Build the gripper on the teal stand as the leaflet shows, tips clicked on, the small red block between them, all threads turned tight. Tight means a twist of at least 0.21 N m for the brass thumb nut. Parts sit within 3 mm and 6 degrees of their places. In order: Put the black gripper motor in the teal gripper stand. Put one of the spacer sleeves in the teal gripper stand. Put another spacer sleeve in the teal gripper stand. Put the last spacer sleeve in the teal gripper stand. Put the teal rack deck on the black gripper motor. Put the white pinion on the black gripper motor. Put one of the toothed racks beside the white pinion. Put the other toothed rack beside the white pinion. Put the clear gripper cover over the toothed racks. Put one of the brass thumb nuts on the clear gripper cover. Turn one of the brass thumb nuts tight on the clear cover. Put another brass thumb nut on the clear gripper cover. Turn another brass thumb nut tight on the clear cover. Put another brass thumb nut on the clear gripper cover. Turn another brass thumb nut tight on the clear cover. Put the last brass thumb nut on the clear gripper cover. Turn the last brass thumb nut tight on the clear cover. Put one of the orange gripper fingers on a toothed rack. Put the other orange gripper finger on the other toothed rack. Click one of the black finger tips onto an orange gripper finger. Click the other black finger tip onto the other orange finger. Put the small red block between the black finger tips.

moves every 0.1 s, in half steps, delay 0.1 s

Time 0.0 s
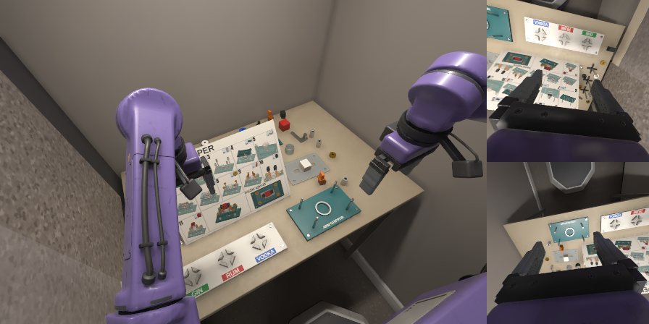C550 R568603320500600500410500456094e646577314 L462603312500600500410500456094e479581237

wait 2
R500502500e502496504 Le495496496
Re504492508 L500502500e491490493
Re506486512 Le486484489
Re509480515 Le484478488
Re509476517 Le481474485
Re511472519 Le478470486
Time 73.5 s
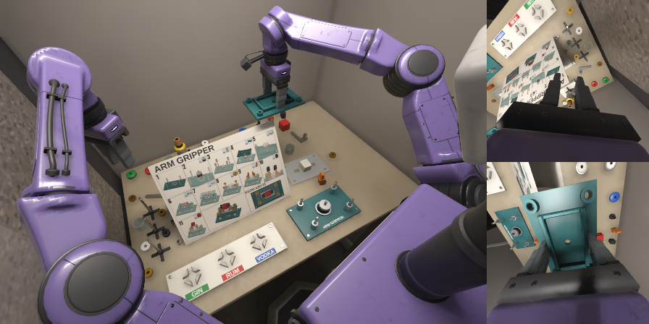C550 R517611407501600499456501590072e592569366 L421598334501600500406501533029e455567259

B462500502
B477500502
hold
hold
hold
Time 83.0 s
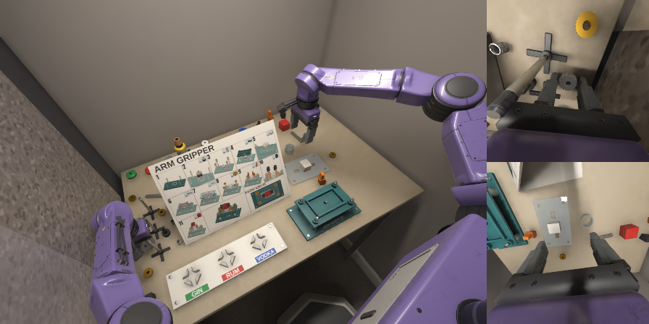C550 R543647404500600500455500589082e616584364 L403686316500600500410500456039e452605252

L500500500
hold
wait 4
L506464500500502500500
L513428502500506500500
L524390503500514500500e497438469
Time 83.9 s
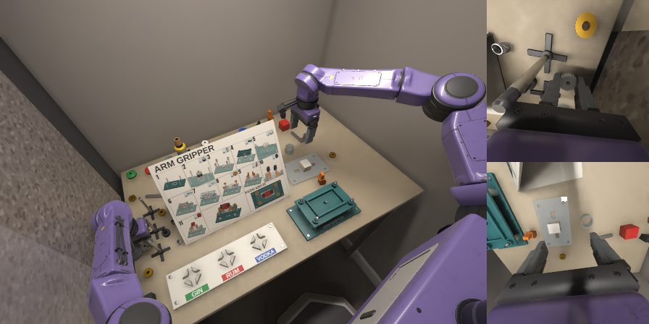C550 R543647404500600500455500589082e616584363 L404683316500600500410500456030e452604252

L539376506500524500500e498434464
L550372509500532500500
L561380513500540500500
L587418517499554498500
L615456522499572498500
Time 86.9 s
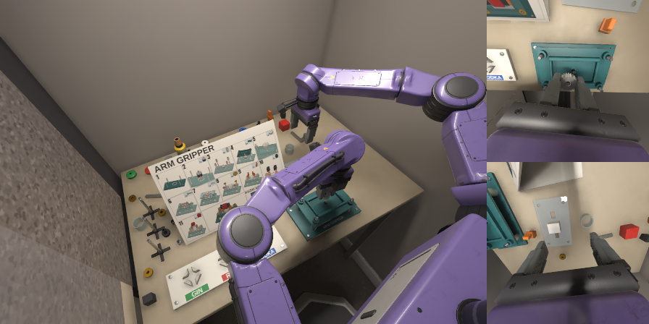C550 R543647404500600500455500589082e616584363 L555658345500600500596500527030e492597288

L514500504
hold
hold
hold
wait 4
L499522498
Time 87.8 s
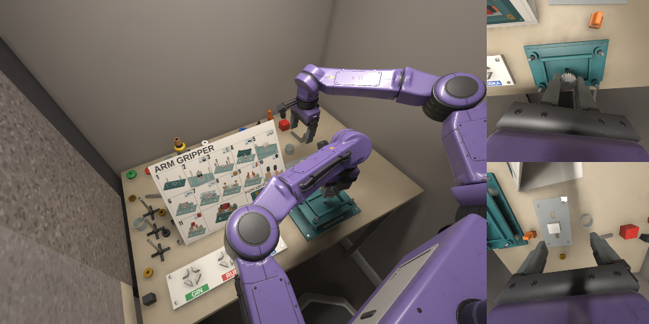C550 R543647404500600500455500589082e616584363 L557658346500600501598500520030e495598289

L499544498
L500558500
L498554501
L500542500
L500532500e500524503
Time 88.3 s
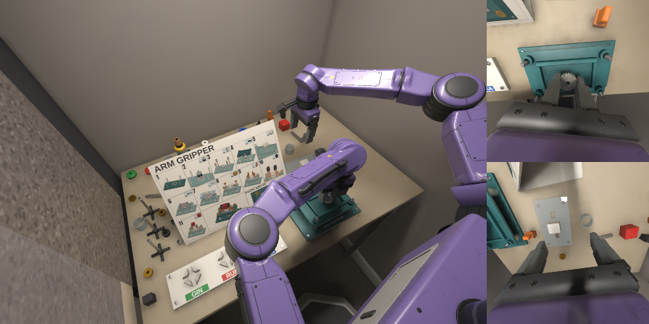C550 R543647404500600500455500589082e616584364 L557667346500600501598500520030e495602290

L500526500
L500522500
L500522500
hold
hold
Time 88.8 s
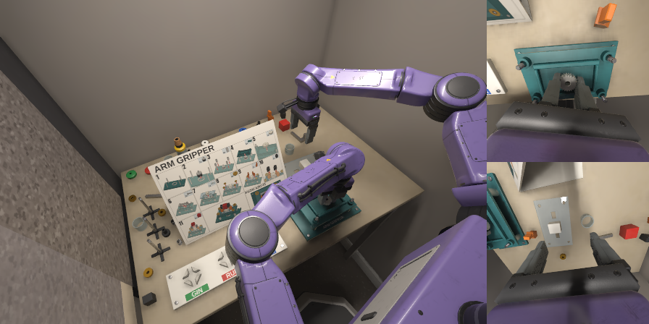C550 R543647404500600500455500589082e616584364 L557669346500600502598499520030e495605290

hold
hold
hold
R511520525500498500500 L500504500499500498510
R522542553 L500498500
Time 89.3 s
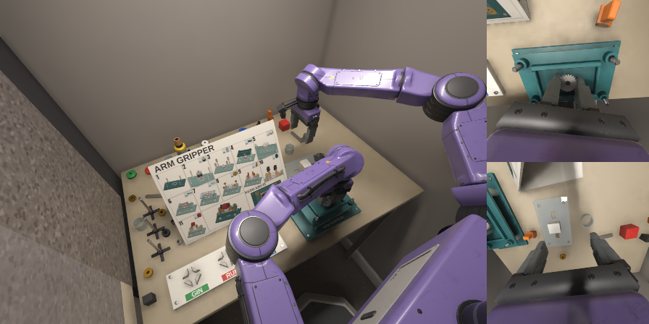C550 R543647404500600500455500589082e616584363 L557672346500600501598500520033e495606290

R533564580500496500500 L498468501
R539574593500494500460 L493432501
R541580599500494500460 L466410498e474452485
R541580599500494500468 L432406495e452454475
R539574593 L401418496e432464464
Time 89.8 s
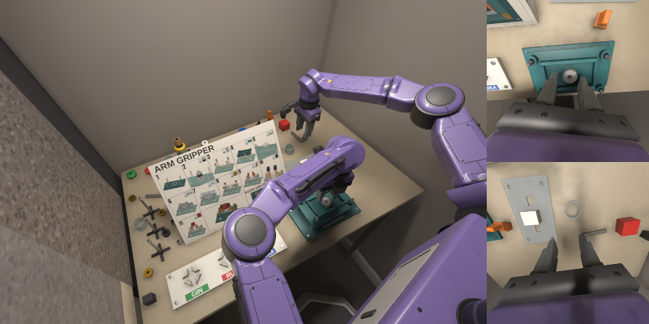C550 R550661422500600499452501588042e612592366 L555661346501600501598499520040e494601289

R533566583503496500500 L380434496498500501500e426470458
R527552564503496500500 L370446497e424478452
R519538547 L368450495e427482450
R511520525 L367452494e431484448
R505508512 L367454494e437488449
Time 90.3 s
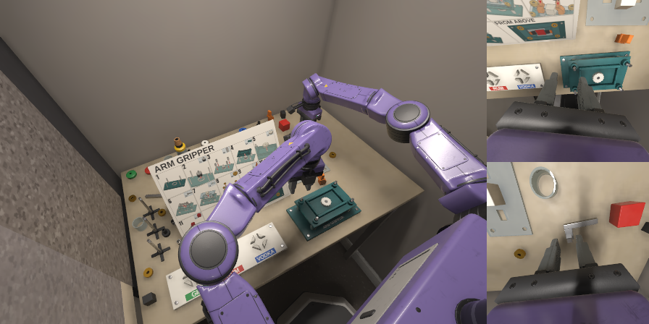C550 R556673437500600499450501587032e602604367 L529648345501600501598499520040e478595280

L366454495e443494449
R498500501 L366454495
L367454496
L367454496
L368454495
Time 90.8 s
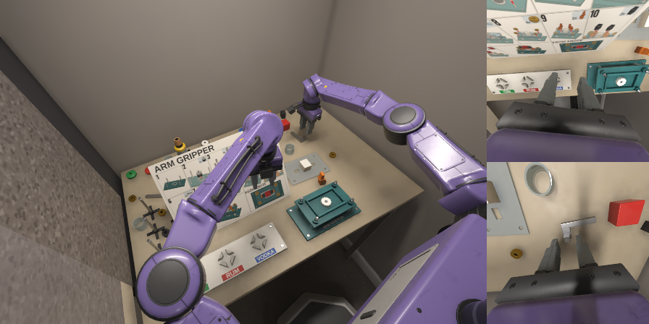C550 R557673437500600500450500586032e600606367 L501638345501600501598499520040e466593270

L367454494e474492464
L367454494e479494470
L371456495e486498481
L385474496
L407494496
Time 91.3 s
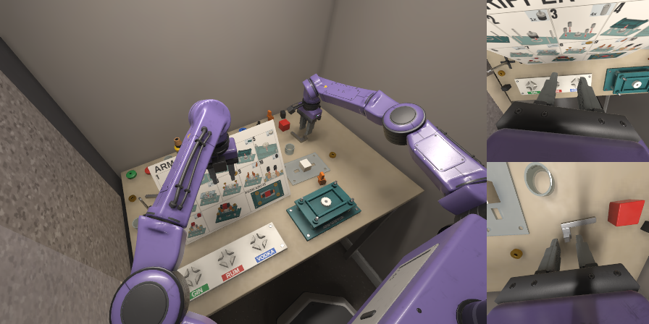C550 R557673437500600500450500587032e600606367 L473628344501600500598499520040e461591263

L441516499
L470528499
L492524499
hold
hold
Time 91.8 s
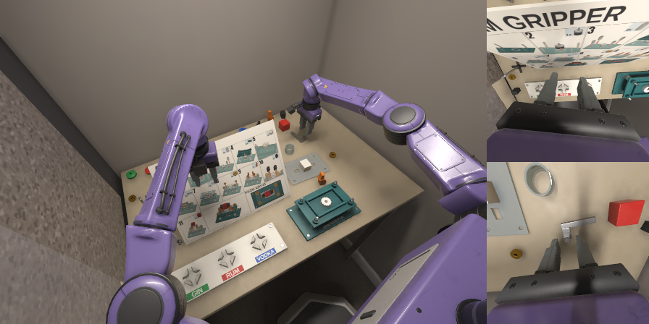C550 R557673438500600500450500587032e600606367 L463632343500600500598500520040e459593261

hold
R503524500500498500500 L500500500
R504544499500494500500
R504556499
R503548500
R502532499
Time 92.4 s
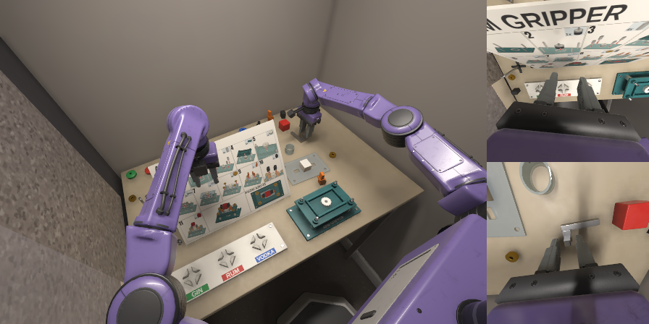C550 R557679437500600500448500585032e600609367 L463632343500600500598500520040e459594261

hold
hold
R500500500500500500468
hold
hold
